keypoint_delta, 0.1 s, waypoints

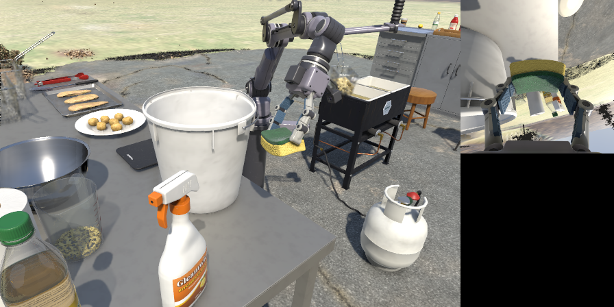R 122 290 620, -39 82 -42, 42 -25 -87, 76. Camera 536, 1 48 88, 100 -2 0

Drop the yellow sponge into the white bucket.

R464437524503500494499501502
